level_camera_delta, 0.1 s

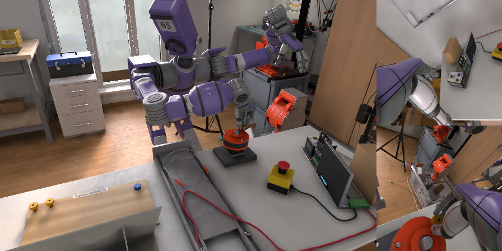R 219 556 956, 0 100 -1, 56 1 83, 19, tips 15 30 124, 24 63 125, 6 64 125, -10 40 61. L 427 353 1103, 0 100 0, -69 0 72, 96, tips 15 12 123, 21 -106 124, 4 -106 125, -13 -107 122. Base. Camera 688, -1 50 87, 100 1 0

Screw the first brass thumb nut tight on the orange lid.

R500500500500554500485t501520493i499491497m500491496r500501497 L500500500 B500500500
